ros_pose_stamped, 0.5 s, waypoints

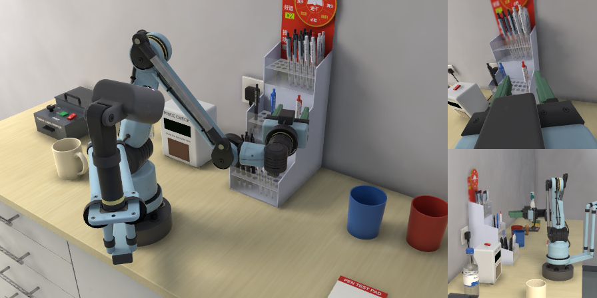R 382 37 1155, 42 91 0, 91 -42 0, 50. Camera 66 -976 1669, 13 86 -50, 99 -16 -2
pose: {position: {x: 0.3819, y: 0.0371, z: 1.1553}, orientation: {x: -0.596, y: -0.380, z: -0.596, w: 0.381}}
gripper: {position: 0.0504}

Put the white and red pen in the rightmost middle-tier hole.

pose: {position: {x: 0.3627, y: -0.0140, z: 1.1968}, orientation: {x: -0.594, y: -0.378, z: -0.598, w: 0.383}}
gripper: {position: 0.0940}
